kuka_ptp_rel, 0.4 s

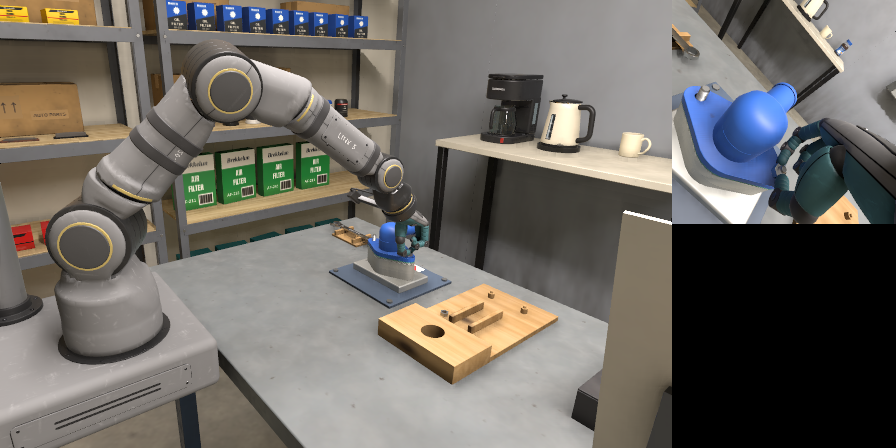R joints 30 34 24 94 -13 18 -4, 595 -72 892, 0 0 -100, 100 2 0, 2, tips 10 28 90, 19 49 92, 5 38 63. Torso joints 513. Base. Camera -43 -661 1266, 57 75 -34, 80 -60 2

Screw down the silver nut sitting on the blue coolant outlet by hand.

GRIP(0.0)
SET_thumb({thumb_x 1.8, thumb_y -2.4, thumb_z 0.8})
SET_index({index_x -1.8, index_y 3.4, index_z 0.4})
